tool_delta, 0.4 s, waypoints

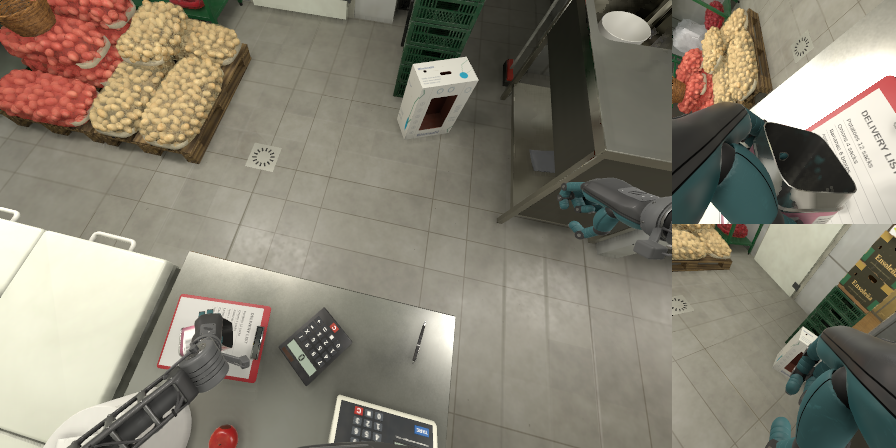R 456 499 209, -1 100 1, -15 -1 99, 14, tips 17 26 107, 17 67 107, 6 44 75, -10 40 66. L -343 817 -19, -37 89 -27, 19 -22 -96, 67, tips 15 -6 124, 21 -88 125, 5 -89 125, -12 -88 121. Base. Head -3 69. Camera 964, 0 93 36, 100 0 0

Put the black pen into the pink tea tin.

R561447621500500463501t501500500i500500500m500500500r500500500 L634497439484546516486t501462492i499523498m500511499r500505501 B500500500 E499500
